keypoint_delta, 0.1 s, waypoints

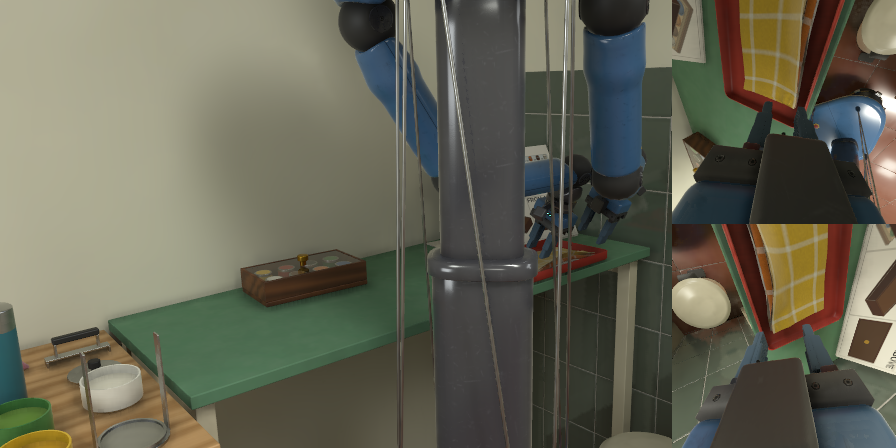R 648 458 1738, -24 90 37, -51 -44 74, 52. L 472 458 1617, -25 90 36, 50 44 -74, 33. Base. Camera 537, -1 22 97, 100 6 0

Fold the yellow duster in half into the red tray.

R497472514511506481499505498 L486472508521514470492498512 B500500499
